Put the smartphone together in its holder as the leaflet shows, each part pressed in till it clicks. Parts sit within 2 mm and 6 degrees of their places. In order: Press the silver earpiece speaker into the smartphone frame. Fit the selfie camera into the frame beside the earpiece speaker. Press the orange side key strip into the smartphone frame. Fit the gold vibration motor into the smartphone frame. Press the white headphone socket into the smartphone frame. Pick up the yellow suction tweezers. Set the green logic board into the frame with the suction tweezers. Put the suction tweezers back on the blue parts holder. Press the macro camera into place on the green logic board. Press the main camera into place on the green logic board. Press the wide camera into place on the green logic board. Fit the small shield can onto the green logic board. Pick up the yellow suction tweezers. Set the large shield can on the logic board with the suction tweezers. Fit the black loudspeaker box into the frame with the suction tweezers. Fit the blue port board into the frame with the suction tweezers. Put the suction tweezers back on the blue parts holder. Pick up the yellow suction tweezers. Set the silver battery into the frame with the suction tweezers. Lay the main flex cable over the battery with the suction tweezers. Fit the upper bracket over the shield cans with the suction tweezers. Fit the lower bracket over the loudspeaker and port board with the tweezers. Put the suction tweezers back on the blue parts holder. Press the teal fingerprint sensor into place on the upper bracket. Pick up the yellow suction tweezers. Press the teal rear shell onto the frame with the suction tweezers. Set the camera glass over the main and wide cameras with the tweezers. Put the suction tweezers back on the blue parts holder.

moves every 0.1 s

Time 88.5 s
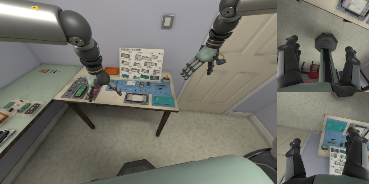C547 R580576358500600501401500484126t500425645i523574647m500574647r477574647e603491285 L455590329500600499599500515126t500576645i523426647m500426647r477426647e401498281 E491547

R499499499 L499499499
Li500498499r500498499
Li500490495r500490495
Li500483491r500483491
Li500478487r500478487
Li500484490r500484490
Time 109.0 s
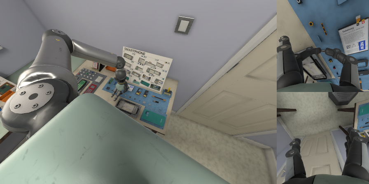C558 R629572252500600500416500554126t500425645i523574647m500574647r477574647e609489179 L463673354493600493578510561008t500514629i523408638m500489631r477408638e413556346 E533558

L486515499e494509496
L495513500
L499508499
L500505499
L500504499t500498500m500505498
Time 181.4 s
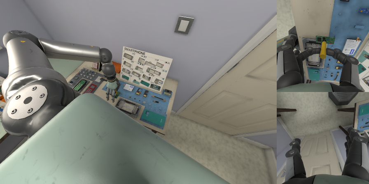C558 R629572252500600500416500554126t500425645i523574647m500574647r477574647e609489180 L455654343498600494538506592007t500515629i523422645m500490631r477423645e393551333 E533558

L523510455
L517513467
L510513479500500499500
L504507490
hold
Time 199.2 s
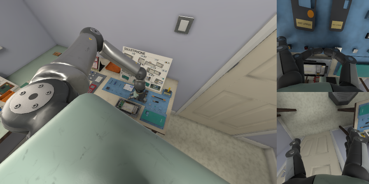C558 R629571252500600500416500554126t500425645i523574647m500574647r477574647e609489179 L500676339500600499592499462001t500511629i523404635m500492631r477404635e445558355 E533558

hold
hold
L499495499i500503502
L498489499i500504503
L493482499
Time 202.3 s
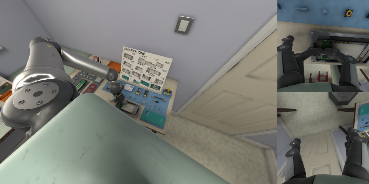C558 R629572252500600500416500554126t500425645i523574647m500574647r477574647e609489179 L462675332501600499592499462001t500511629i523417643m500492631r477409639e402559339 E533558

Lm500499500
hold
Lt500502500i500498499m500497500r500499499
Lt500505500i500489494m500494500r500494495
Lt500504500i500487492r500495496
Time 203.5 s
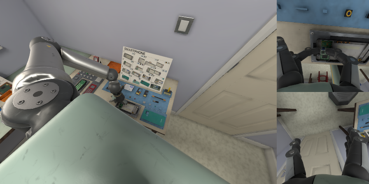C558 R629572252500600500416500554126t500425645i523574647m500574647r477574647e609489179 L462675332501600499592499462012t500516629i523400631m500486630r477408638e401559339 E533558

hold
L500497499i500500499
L500492499m500499501
L505487504t500501500i500498498m500499500r500490491
L514484512i500498498r500491492
L525487521i500498498
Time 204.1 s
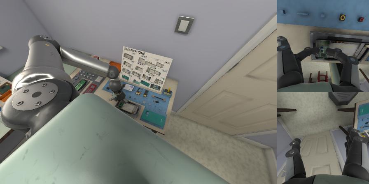C558 R629572252501600500416500554126t500425645i523574647m500574647r477574647e609489180 L465670335501600499592499462014t500516629i523403634m500484631r477404635e403558340 E533558

L534496529i500497498
L535503529i500497498r500494495
L526508521e531502515
L514507512i500496497
L505502504i500496496r500497497
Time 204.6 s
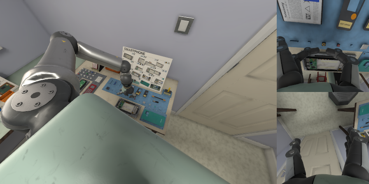C558 R629572252500600500416500554126t500425645i523574647m500574647r477574647e609489179 L478671347500600499592499462015t500517629i523401633m500484631r477400631e417559348 E533558

L500500499
Li500497497
Lr500497497
L500503500
L500508500
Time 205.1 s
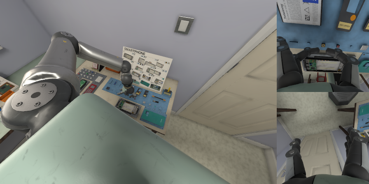C558 R629572252500600500416500554126t500425645i523574647m500574647r477574647e609489179 L479672347501600499592499462015t500517629i523400632m500484631r477400632e418559348 E533558

L499510499
L499508499i500496496
L499506499
L499503500
L499501500
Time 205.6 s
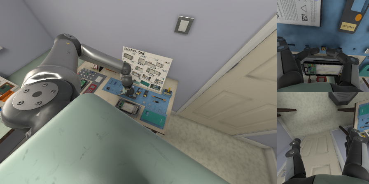C558 R629572252500600500416500554126t500425645i523574647m500574647r477574647e609489179 L479676347501600499592499462015t500517629i523400632m500484631r477400631e419561349 E533558

hold
L500500499
Lt500498500i500497498m500502500r500498498
Lt500495500m500505500
hold
Lt500496500m500505500
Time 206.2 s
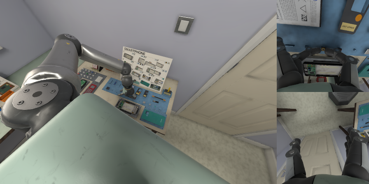C558 R629572252500600500416500554126t500425645i523574647m500574647r477574647e609489179 L479677347501600499592499462007t500513629i523398630m500488631r477400632e419561349 E533558

Lt500496500m500505500
Lt500499500m500502500
Lt500500498i500501501m500503498r500498498
Lt500498497i500506505m500506496r500501501
Lm500505496r500504503
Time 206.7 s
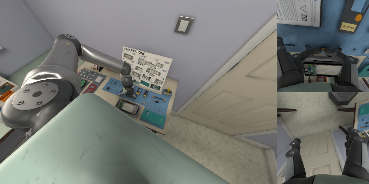C558 R629572252500600500416500554126t500425645i523574647m500574647r477574647e609489179 L479677347501600499592499462006t500513629i523400631m500490631r477402633e419561349 E533558

Lt500496498i500506505m500506497r500505504
Li500506505r500505504
Li500506505r500506504
Li500507505r500504503
L499498500i500504502
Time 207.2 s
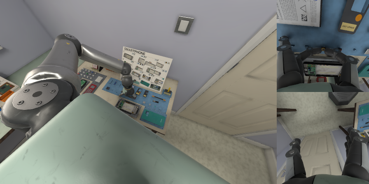C558 R629572252500600500416500554126t500425645i523574647m500574647r477574647e609489179 L479677347501600499592499462006t500513629i523409639m500490631r477409638e419561349 E533558

L499494500i500501501r500503502
L498489498i500502501r500501501
L493483493i500504502
L485479487i500501500
L472484479
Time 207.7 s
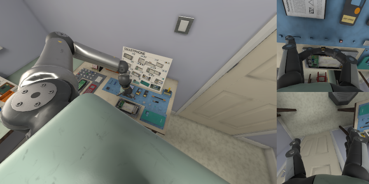C558 R629572252500600500416500554126t500425645i523574647m500574647r477574647e609489179 L475669344501600499592499462006t500513629i523416643m500490631r477410639e414558346 E533558

L465494475
L469501477
L479504484
L490503492
hold
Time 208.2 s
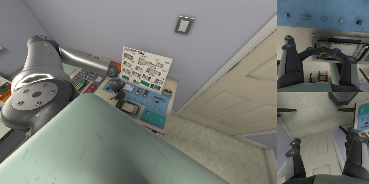C558 R630572252500600500416500554126t500425645i523574647m500574647r477574647e609489180 L464670335501600499592499462006t500513629i523415642m500490631r477410639e401558339 E533558

L500500499
hold
hold
hold
L500505499
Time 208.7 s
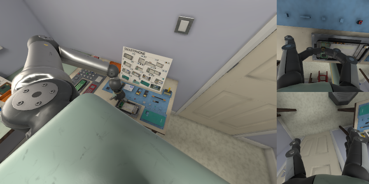C558 R629572252500600500416500554126t500425645i523574647m500574647r477574647e609489179 L464670335501600499592499462006t500513629i523415642m500490631r477410639e401558339 E533558

L500510499
L499510499
L500507499
L499504499
L499502499
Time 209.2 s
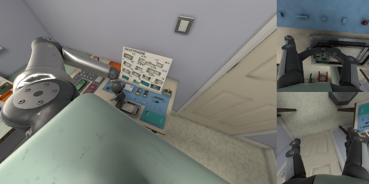C558 R629572252500600500416500554126t500425645i523574647m500574647r477574647e609489179 L463675335501600499592499462006t500513629i523415642m500490631r477410639e403560340 E533558

L500501499
hold
hold
Lt500497498i500495497m500504498r500499499
Lt500499499i500498499m500501499r500499500
Lt500501500i500501500m500499500
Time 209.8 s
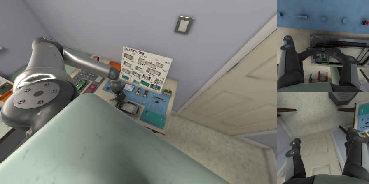C558 R629572252500600500416500554126t500425645i523574647m500574647r477574647e609489179 L463675335501600499592499462006t500513629i523413641m500490631r477409639e403560340 E533558

Li500502501
Lt500502500m500499500r500501501
Lt500503500i500494497m500497500r500496497
Lt500502500i500488492r500495496
Li500490493r500494495
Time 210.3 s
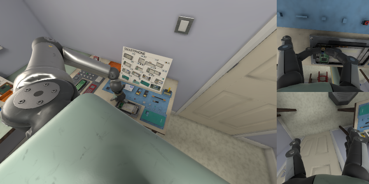C558 R629572252500600500416500554126t500425645i523574647m500574647r477574647e609489179 L464675335501600499592499462010t500515629i523412640m500488631r477408638e403560340 E533558

Lr500493494
Li500495496r500492493
Li500494495
Li500494495
Lr500498498
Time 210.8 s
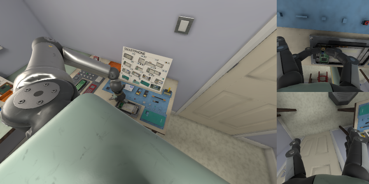C558 R629572252500600500416500554126t500425645i523574647m500574647r477574647e609489179 L464675335501600499592499462012t500516629i523400632m500486631r477399630e403560340 E533558

L499499500
L499495500
L501490500i500499499m500499500
L509485501
L519484505e516493512
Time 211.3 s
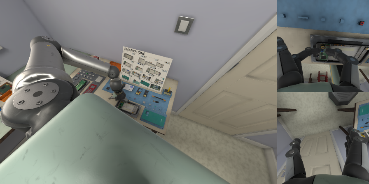C558 R629572252500600500416500554126t500425645i523574647m500574647r477574647e609489179 L465671336501600499592499462012t500516629i523398630m500486631r477398629e403559340 E533558

L532489509
L542495512
L543501512i500498498
L539505510
L528507507
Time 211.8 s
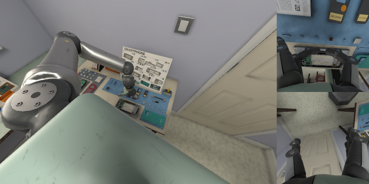C558 R629572252500600500416500554126t500425645i523574647m500574647r477574647e609489179 L484670342500600499592499462013t500516629i523399631m500485631r477398629e422560350 E533558

L519507504
L508504502
hold
hold
hold
